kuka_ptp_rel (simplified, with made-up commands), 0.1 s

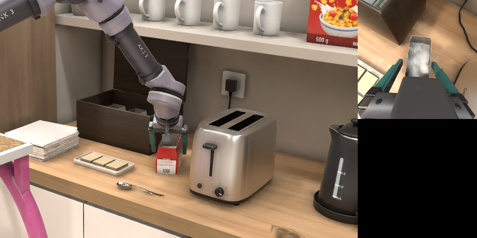R joints -64 56 -5 88 -103 -39 79, 480 580 55, -24 48 -84, 90 45 0, 80. Camera 1317 -737 632, -50 81 -30, 85 53 4

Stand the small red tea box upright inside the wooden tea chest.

PTP_REL {A1 0.04, A2 0.08, A3 -0.01, A4 -0.06, A5 -0.02, A6 -0.07, A7 0.03}
GRIP(77.0)
